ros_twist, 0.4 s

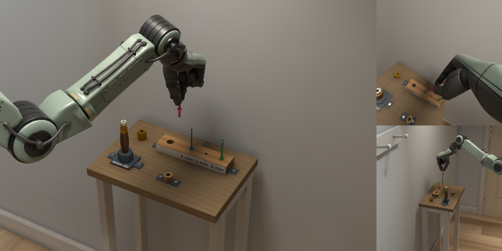R 717 -276 208, 2 0 -100, 99 -11 2, 0, tips 20 43 148, 22 62 150, 8 53 78, -14 50 69. Camera -495 -789 1044, 76 31 -58, 38 -92 1

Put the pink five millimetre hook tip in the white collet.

twist: {linear: {x: -0.083, y: 0.204, z: 0.009}, angular: {x: 0.00, y: -0.04, z: 0.00}}
gripper: {position: 0.000}
thumb: {thumb_x: 0.000, thumb_y: 0.000, thumb_z: 0.000}
index: {index_x: 0.000, index_y: 0.000, index_z: 0.000}
middle: {middle_x: 0.000, middle_y: 0.000, middle_z: 0.000}
ring: {ring_x: 0.000, ring_y: 0.000, ring_z: 0.000}
